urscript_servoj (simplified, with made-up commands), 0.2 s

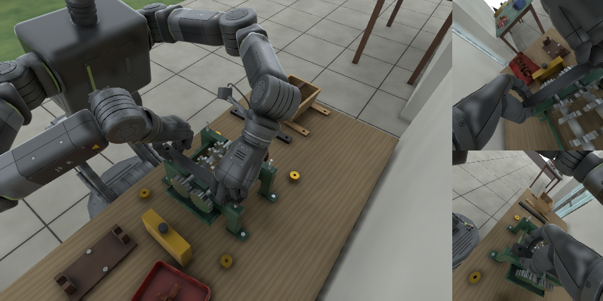R joints 101 45 -73 112 111 -72 -22, 421 -76 947, 0 0 -100, 0 100 0, 18, tips 15 30 124, 24 63 125, 6 63 126, -10 42 56, -22 42 51. L joints 113 5 -97 51 131 -68 -49, 594 -76 946, 1 0 -100, 0 100 0, 18, tips 15 -30 124, 23 -64 125, 5 -63 125, -10 -42 56, -22 -41 51. Torso joints 176. Base. Camera 781 -344 1455, -39 53 -76, 78 62 3
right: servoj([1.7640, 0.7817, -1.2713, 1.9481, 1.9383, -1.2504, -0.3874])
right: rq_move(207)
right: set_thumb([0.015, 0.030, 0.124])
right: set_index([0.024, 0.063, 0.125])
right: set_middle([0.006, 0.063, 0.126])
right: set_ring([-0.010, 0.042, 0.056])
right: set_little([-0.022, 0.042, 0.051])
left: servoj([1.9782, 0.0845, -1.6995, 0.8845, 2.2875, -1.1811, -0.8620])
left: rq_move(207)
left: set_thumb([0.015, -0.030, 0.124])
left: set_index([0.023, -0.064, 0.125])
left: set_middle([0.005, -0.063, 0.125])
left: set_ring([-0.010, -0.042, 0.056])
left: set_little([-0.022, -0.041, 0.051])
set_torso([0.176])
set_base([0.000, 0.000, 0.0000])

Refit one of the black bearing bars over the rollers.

right: servoj([1.7534, 0.7776, -1.2786, 1.9566, 1.9238, -1.2377, -0.3785])
right: rq_move(246)
right: set_thumb([0.019, 0.060, 0.112])
right: set_index([0.022, 0.049, 0.120])
right: set_middle([0.005, 0.048, 0.119])
left: servoj([1.9761, 0.0942, -1.7050, 0.9070, 2.2754, -1.1664, -0.8567])
left: rq_move(247)
left: set_thumb([0.018, -0.060, 0.112])
left: set_index([0.022, -0.050, 0.120])
left: set_middle([0.005, -0.048, 0.119])
left: set_ring([-0.010, -0.042, 0.057])
left: set_little([-0.021, -0.041, 0.052])
set_base([0.000, 0.000, 0.0001])
